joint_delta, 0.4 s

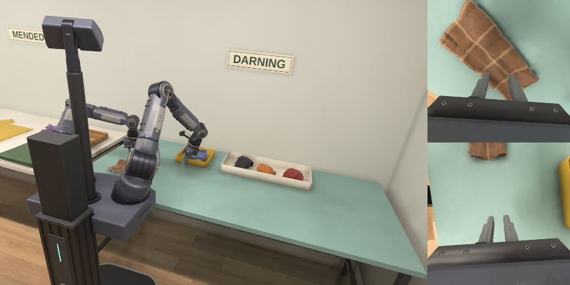R joints -26 46 -60 102 -132 -61 41, 458 -244 141, 3 37 -93, 100 -6 0, 18. L joints 23 66 60 100 -78 78 104, 462 80 102, 0 1 -100, 58 -81 0, 37. Torso joints 558. Base. Camera -830 -722 861, 89 22 -40, 27 -96 8

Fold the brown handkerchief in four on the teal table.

R499499499500499499501500 L445543506477483518385500 T499 B500500500
